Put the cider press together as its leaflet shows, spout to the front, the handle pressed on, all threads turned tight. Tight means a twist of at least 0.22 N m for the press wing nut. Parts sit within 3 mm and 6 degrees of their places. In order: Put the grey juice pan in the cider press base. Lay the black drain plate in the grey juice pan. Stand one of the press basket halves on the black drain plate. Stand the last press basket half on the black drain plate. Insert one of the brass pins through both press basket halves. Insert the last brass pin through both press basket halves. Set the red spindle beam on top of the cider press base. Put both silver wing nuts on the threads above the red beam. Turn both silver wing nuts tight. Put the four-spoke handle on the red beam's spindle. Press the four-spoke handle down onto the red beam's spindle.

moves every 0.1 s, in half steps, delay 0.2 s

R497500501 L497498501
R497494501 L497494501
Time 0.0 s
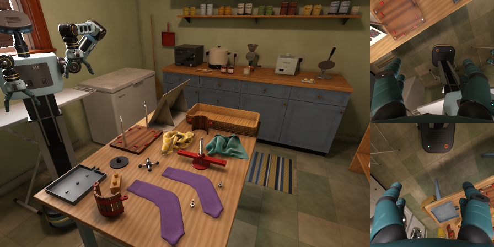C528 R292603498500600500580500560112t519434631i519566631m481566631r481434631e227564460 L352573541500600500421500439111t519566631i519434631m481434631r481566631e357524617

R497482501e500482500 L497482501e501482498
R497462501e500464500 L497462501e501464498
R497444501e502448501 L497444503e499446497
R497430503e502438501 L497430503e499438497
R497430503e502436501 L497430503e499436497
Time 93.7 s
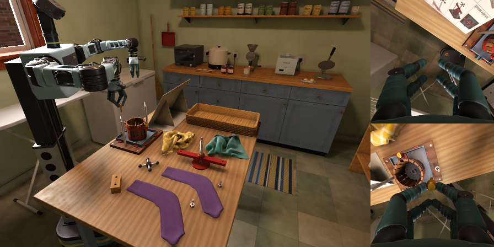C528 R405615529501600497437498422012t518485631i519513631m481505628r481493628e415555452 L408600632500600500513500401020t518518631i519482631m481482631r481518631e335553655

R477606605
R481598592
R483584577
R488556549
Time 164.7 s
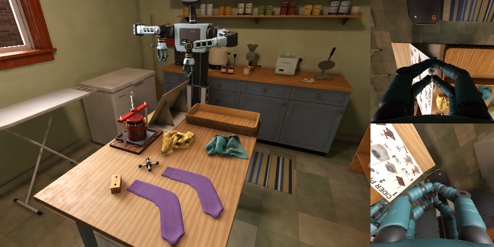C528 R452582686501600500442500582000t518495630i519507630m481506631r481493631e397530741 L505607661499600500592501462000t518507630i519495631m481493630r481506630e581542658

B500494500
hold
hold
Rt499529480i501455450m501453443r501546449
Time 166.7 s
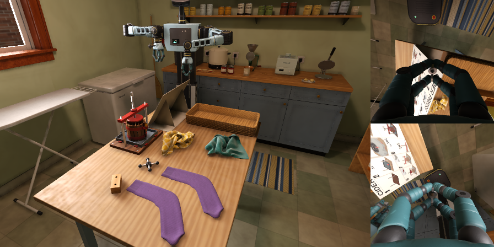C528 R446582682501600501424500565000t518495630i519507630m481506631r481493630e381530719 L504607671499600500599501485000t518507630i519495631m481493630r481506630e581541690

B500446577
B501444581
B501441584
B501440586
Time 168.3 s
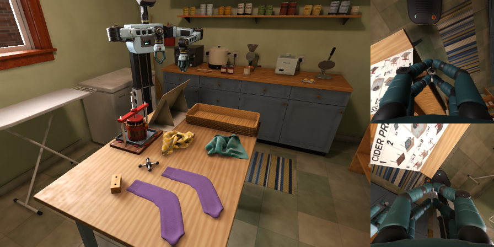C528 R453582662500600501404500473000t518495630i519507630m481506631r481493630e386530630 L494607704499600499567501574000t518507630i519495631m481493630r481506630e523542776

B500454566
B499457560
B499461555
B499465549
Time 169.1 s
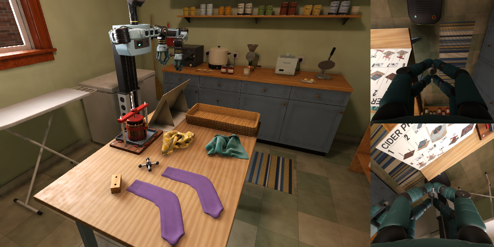C528 R459582658500600501416500445000t518495630i519507630m481506631r481493630e403530606 L485607710500600499541501591000t518507630i519495631m481493630r481506630e490541787

B500489516
B500494509
B500497503
B500495500
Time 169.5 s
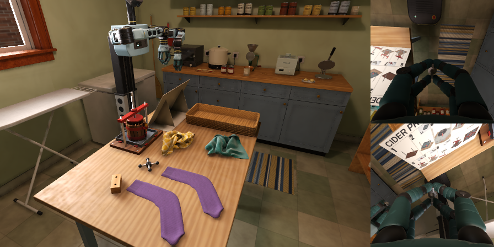C528 R460582657500600501420500440000t518495630i519507630m481506631r481493630e407530603 L483607711500600499536501593000t518507630i519495631m481493630r481506630e484541788

B501488499
B502481500
B503474500
B503468500
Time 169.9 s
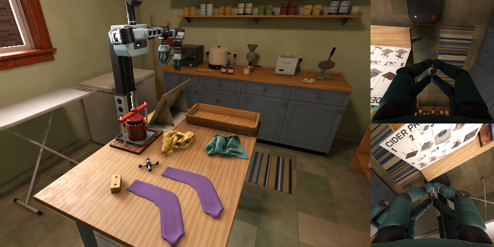C528 R460582656499600500420499440000t518495630i519507630m481506631r481493630e406530599 L483607710500600498536502593000t518507630i519495631m481493630r481506630e483541784

B503462500
B504457500
B505451500
B505446500
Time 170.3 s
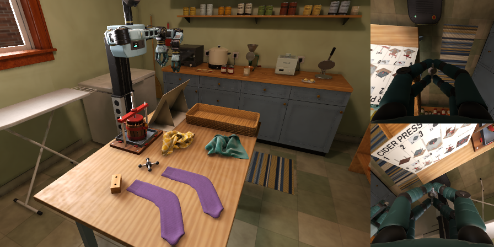C528 R455582642499600501420500440000t518495630i519507630m481506631r481493630e401530585 L478607696500600499536501593000t518507630i519495631m481493630r481506630e479541770

B505442500
B506439500
B507436500
B507433500
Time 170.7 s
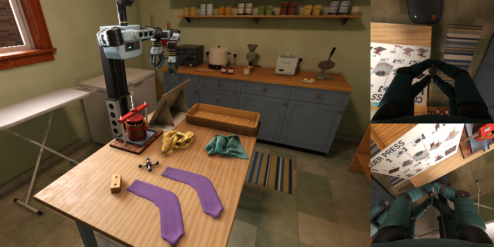C528 R449582621499600500420500440000t518495630i519507630m481506631r481493630e394530562 L472607675500600498536502593000t518507630i519495631m481493630r481506630e472541748

B507431500
B507430500
B507430500
B507429500
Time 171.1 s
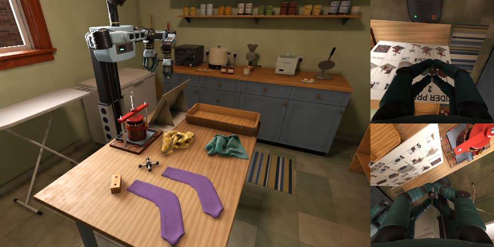C528 R441582594499600501420500440000t518495630i519507630m481506631r481493630e386530535 L464607648500600499536501593000t518507630i519495631m481493630r481506630e464541721

B507430500
Rt500529481m500453442r500546448 B506431500
B506433500
B506435501
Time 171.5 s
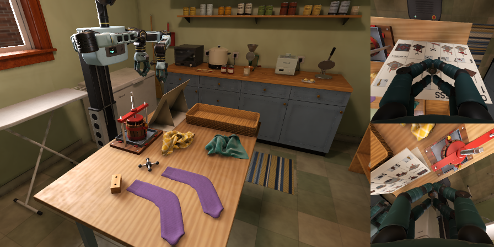C528 R431582563499600501420500440000t518495630i519507630m481505631r481493630e378530508 L454607617500600499536501593000t518507630i519495631m481493630r481506630e455541694

B506439501
B506443500
B505447500
B505451500
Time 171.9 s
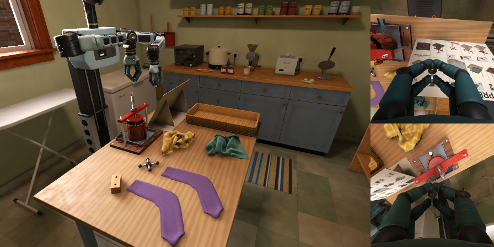C528 R424582541500600501420500440000t518494630i519507630m481505631r481493631e370530484 L447607595500600499535501594000t518507630i519495631m481493630r481506630e447541669

B504456500
B504462500
B503468500
B503474500
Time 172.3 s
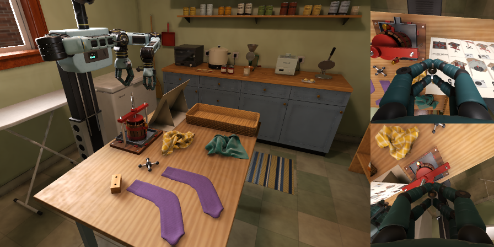C528 R418582520500600501420500440000t518494630i519507630m481505631r481493631e365530466 L441607575500600499535501594000t518507630i519495631m481493630r481506630e442541652

B502481500
B501488500
B500494500
hold
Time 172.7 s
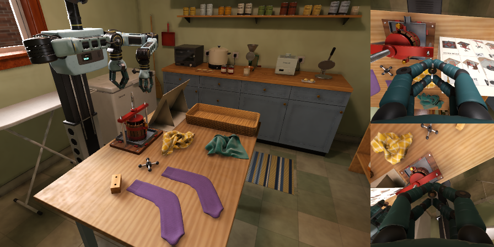C528 R416582513500600501420500440000t518494630i519507630m481505631r481493631e363530458 L439607567500600499535501594000t518507630i519495631m481493630r481506630e439541644

hold
hold
hold
hold
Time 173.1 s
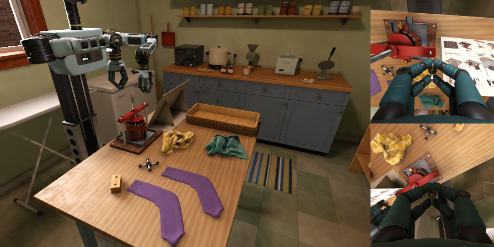C528 R415582513499600501420500440000t518494630i519507630m481505631r481493631e362530457 L438607567500600499535501594000t518507630i519495631m481493630r481506630e439541643

hold
hold
hold
hold
